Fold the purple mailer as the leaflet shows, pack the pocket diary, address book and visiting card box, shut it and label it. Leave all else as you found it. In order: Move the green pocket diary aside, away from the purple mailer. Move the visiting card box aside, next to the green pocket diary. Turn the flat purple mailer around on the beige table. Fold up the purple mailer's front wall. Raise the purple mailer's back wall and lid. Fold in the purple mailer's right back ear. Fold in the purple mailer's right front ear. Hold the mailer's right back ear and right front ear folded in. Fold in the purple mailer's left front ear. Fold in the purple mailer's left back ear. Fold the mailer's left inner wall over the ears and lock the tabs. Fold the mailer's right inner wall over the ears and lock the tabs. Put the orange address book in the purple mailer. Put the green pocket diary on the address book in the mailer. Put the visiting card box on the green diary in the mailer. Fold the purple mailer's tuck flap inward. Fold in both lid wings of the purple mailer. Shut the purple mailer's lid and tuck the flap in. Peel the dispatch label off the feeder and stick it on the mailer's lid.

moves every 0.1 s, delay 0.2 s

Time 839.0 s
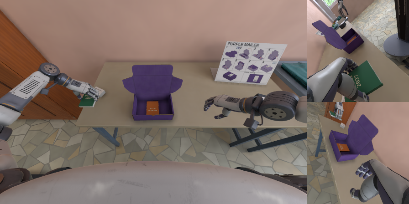C554 R568610319494600506436491576043t515518624i521576625m504576626r488577621l473578609e632519246 L397627353499600500400499500080t515503625i521408625m504408625r487408621l473412609e367575277 E500554

L543499496e502502502
L555499495t498477502i500513501e504504505
L562498494e507506509
L563498494500499499500
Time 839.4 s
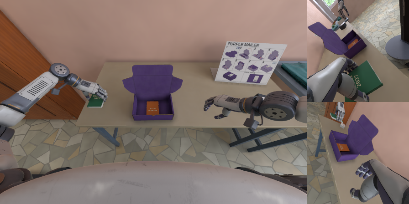C554 R568610319494600506436491576043t515518624i521576625m504576626r488577621l473578609e632519246 L413627351499600500400499500080t515503625i521408625m504408625r487408621l473412609e368576278 E500554

L562498495
L563499495
L563499495
L561499495
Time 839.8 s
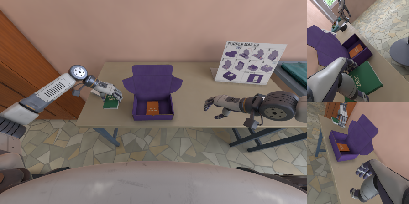C554 R568610319494600506436491576043t515518624i521576625m504576626r488577621l473578609e632519246 L438626349500600500400500499080t514504625i521408626m504408625r487408621l473412609e373581283 E500554

L550499496
L539499497
L532499497e514503514
L533499498
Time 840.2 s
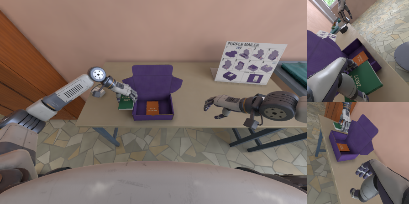C554 R568610319494600506436491576043t515518624i521576625m504576626r488577621l473578609e632519246 L458626348500600500400500499080t514504625i521408626m504408625r487408621l473412609e380585291 E500554

L543499498t500477501i500513500
L554501498
L560506500
L557513503
